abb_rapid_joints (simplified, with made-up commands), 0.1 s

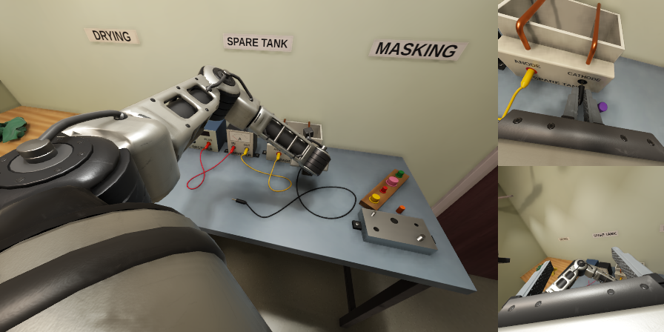R joints 93 17 -40 124 -110 60 50, 291 100 578, 27 96 -7, 95 -27 -14, 110. L joints 87 41 -123 88 31 -65 -65, 586 334 52, 62 45 -64, 60 -80 0, 11. Torso joints 441. Base. Head 50 42. Camera 93 64 501, 48 57 -67, 77 -64 0
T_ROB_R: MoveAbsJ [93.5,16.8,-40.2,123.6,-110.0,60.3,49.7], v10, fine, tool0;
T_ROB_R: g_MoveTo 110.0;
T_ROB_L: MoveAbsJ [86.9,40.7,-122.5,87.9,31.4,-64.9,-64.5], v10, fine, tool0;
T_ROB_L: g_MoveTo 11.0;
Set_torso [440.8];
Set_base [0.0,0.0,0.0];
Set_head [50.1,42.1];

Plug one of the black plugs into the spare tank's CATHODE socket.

T_ROB_R: MoveAbsJ [93.5,16.7,-40.2,123.5,-110.0,60.3,49.6], v10, fine, tool0;
T_ROB_L: MoveAbsJ [86.8,40.7,-122.5,87.2,31.5,-64.3,-65.0], v30, fine, tool0;
T_ROB_L: g_MoveTo 0.0;
Set_head [50.0,42.0];
